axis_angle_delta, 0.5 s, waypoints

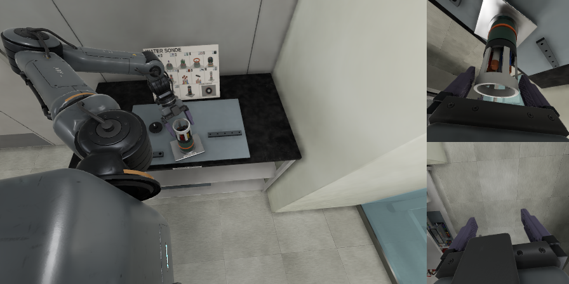R 455 -300 837, 0 0 -100, 0 -100 0, 94. L 128 532 975, 24 -47 -85, 88 47 0, 91. Base. Head 78 60. Camera 174 65 1623, 10 49 -87, 98 -21 0

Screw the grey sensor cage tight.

right position: 0.0 0.0 0.0
left position: 0.1 -0.1 -0.4; rotation: 0.88 0.48 0.05 30.7
base: 0.0 0.0 0.0
